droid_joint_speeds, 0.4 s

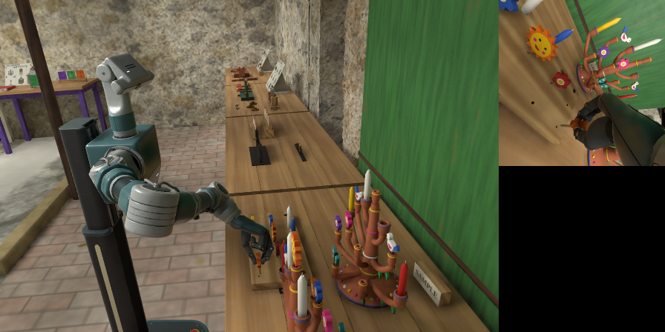R joints 107 54 -127 135 -147 84 -103, 463 -216 90, 10 -46 -88, 99 11 6, 6, tips 15 37 124, 23 58 125, 6 58 125, -10 41 57, -21 40 52. Torso joints 664. Base. Camera 525 -1064 759, -8 91 -40, 100 6 -6

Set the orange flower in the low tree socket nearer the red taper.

[0.18, 0.08, 0.10, -0.47, 0.28, -0.35, -0.51, 1.00, 0.000, 0.000, 0.000, 0.000, 0.000, 0.000, 0.000, 0.000, 0.000, -0.001, 0.006, -0.003, 0.000, 0.000, 0.000, 0.000, 0.000, 0.000, 0.000]
